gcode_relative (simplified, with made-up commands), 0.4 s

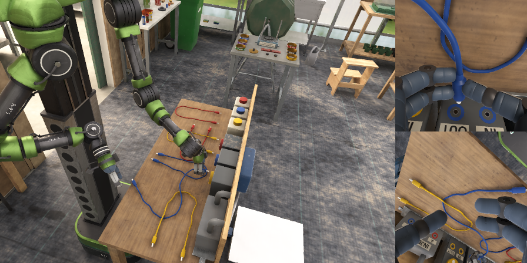R 238 -245 999, 35 -5 -93, -63 73 -28, 30, tips 0 -24 130, 12 23 131, -12 23 131. L 533 38 868, 25 -1 -97, 1 100 -1, 5, tips 0 9 125, 12 -12 131, -12 -14 131. Base. Camera 654 -804 1895, -14 73 -67, 96 26 8

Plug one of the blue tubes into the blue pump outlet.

T1 G91 G1 X0.4 Y-0.2 Z-0.2 A0.0 B0.0 C0.0 S30.2
T2 G91 G1 X5.1 Y0.3 Z-3.1 A0.3 B0.0 C-0.6 S0.0
T2 M100 (thumb) 0.0 2.7 2.8
T2 M100 (index) 0.0 -2.0 1.9
T2 M100 (middle) 0.0 -2.1 2.0
